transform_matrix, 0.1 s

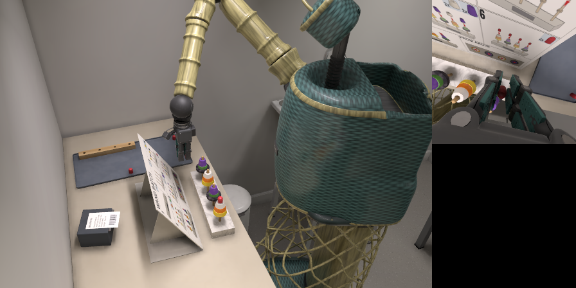R 542 -143 1054, 1 -1 -100, 29 -96 1, 18. Base. Camera 453 1080 2058, -3 -79 -61, -100 3 1
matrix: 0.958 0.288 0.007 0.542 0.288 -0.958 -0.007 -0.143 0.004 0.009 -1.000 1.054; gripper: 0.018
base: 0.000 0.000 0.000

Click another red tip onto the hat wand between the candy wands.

matrix: 0.960 0.281 0.002 0.515 0.281 -0.960 0.005 -0.097 0.003 -0.004 -1.000 1.059; gripper: 0.000
